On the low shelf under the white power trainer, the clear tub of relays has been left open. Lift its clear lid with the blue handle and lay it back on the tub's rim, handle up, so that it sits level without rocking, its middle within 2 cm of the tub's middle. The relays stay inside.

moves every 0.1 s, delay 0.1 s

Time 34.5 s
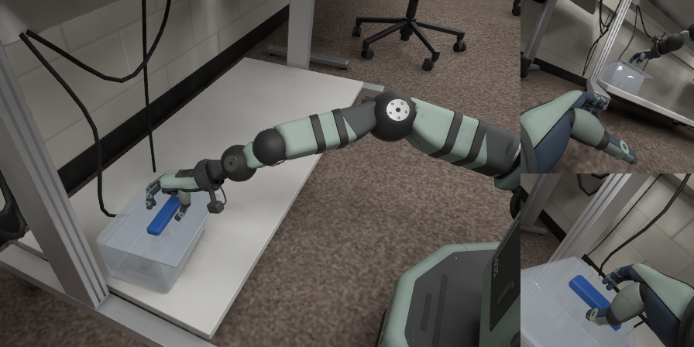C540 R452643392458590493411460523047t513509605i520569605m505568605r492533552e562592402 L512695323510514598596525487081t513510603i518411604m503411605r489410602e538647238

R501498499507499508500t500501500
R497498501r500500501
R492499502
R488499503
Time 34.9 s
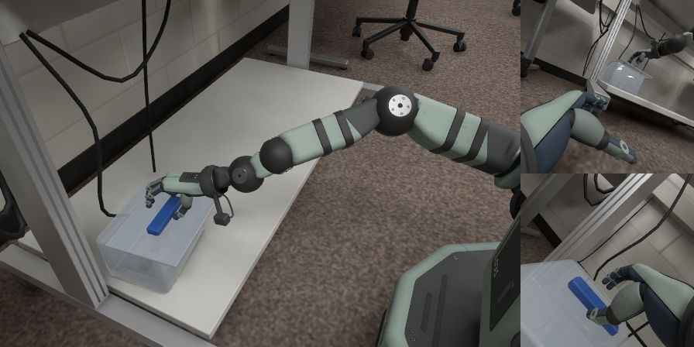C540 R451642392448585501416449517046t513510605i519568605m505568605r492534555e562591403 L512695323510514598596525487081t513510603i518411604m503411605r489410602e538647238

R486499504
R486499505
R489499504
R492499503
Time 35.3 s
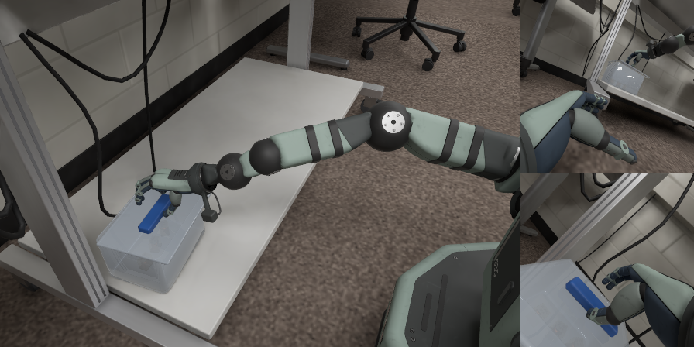C540 R445642393448586501416449517046t513510605i519568605m505568605r492534555e559597398 L512695323510514598596525487081t513510603i518411604m503411605r489410602e538647238

R494499502
R497499501
hold
hold
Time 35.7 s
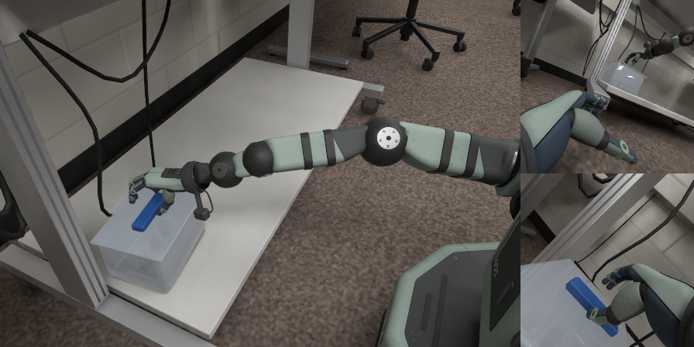C540 R442642394448586501416449517046t513510605i519568605m505568605r492534555e558601394 L512695323510514598596525487081t513510603i518411604m503411605r489410602e538647238

hold
hold
hold
R501499501
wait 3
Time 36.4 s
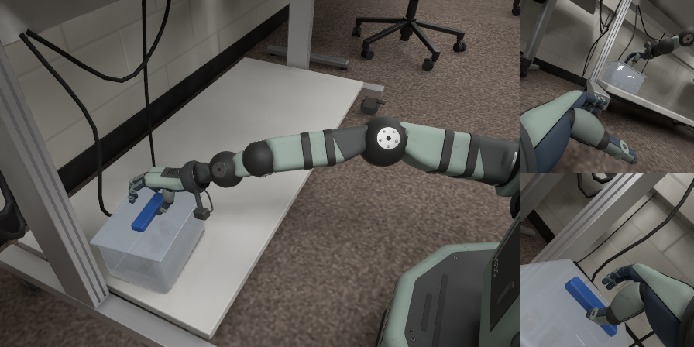C540 R442642395448586501416449517046t513510605i519568605m505568605r492534555e558601394 L512695323510514598596525487081t513510603i518411604m503411605r489410602e538647238

R505492500t500497500i500504500m500504500
R510484500t500493500i500507500m500507500
R517476500t500490500i500510500m500510500
R525473499t500490500i500509500m500509500
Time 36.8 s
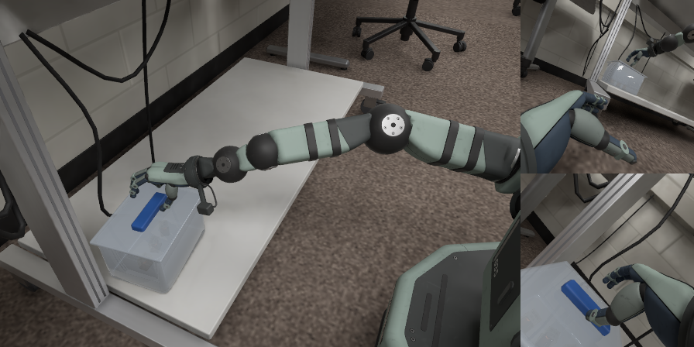C540 R445638394448585501416449517054t513506605i520573605m505573605r492534555e559596397 L512695323510514598596525487081t513510603i518411604m503411605r489410602e538647238

R533468498
R538467497m500503500e527461524
R537471498e526468521
R532476498e523474515
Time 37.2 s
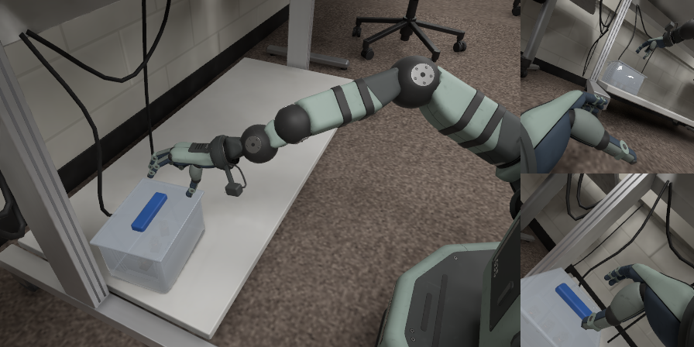C540 R459624393448585501416448517070t513498605i520580605m505580605r492534555e569578407 L512695323510514598596525487081t513510603i518411604m503411605r489410602e538647238

R526482498e518481510
R519488499e514488507
R511493499
hold
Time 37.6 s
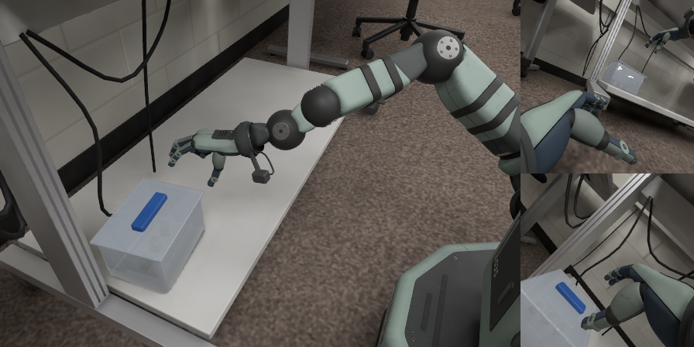C540 R469617392448585501416448517070t513498605i520580605m505580605r492534555e578569412 L512695323510514598596525487081t513510603i518411604m503411605r489410602e538647238

hold
hold
hold
hold
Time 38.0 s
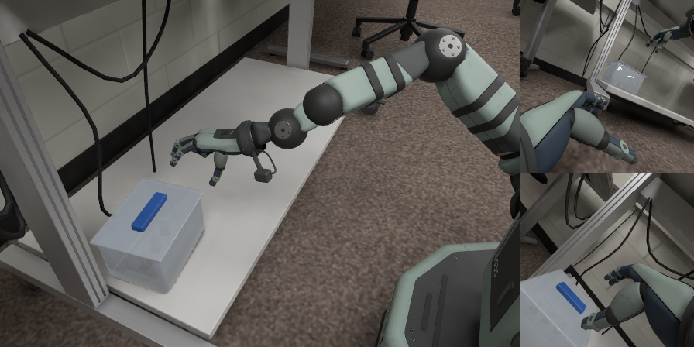C540 R470617392448585501416449517070t513498605i520580605m505580605r492534555e579568413 L512695323510514598596525487081t513510603i518411604m503411605r489410602e538647238

hold
hold
hold
hold
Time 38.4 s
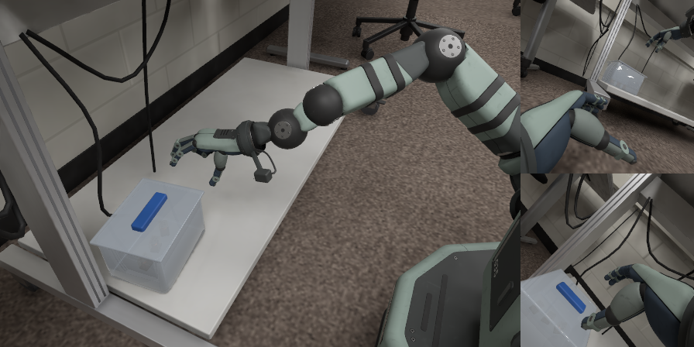C540 R470617392448586501416449517070t513498605i520580605m505580605r492534555e579568413 L512695323510514598596525487081t513510603i518411604m503411605r489410602e538647238

done
